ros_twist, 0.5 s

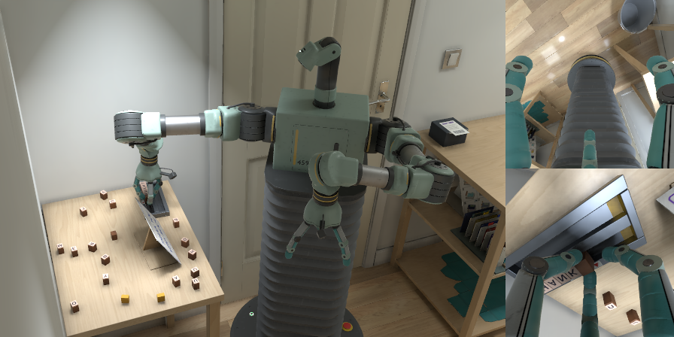R -36 -594 42, 5 -6 -100, 81 -58 8, 27, tips 0 -20 147, 23 13 146, -17 10 147. L 487 21 358, 0 0 -100, 50 -87 0, 142, tips 0 82 147, 71 -41 147, -71 -41 147. Base. Camera 1648 -18 1361, -82 -10 -56, -14 99 4

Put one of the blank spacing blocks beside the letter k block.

right_twist: {linear: {x: -0.002, y: -0.009, z: -0.006}, angular: {x: 0.18, y: 0.09, z: 0.00}}
right_gripper: {position: 0.012}
right_thumb: {thumb_x: 0.000, thumb_y: 0.000, thumb_z: 0.000}
right_index: {index_x: 0.000, index_y: 0.000, index_z: 0.000}
right_middle: {middle_x: 0.000, middle_y: 0.000, middle_z: 0.000}
left_twist: {linear: {x: 0.000, y: 0.000, z: 0.000}, angular: {x: 0.00, y: 0.00, z: 0.00}}
left_gripper: {position: 0.142}
left_thumb: {thumb_x: 0.000, thumb_y: 0.000, thumb_z: 0.000}
left_index: {index_x: 0.000, index_y: 0.000, index_z: 0.000}
left_middle: {middle_x: 0.000, middle_y: 0.000, middle_z: 0.000}
cmd_vel: {linear: {x: 0.000, y: 0.000}, angular: {z: 0.000}}
